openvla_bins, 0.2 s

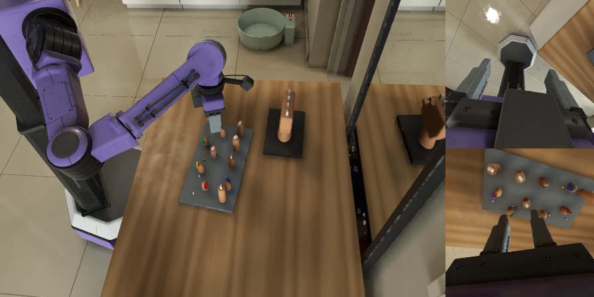R -23 -71 968, 5 59 81, 20 79 -58, 36. L -186 -582 1066, 6 59 81, 40 73 -56, 94. Base. Camera 1716, -6 -59 -81

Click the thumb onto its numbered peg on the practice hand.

127 140 136 125 99 89 99 128 128 128 128 128 128 255 128 128 128
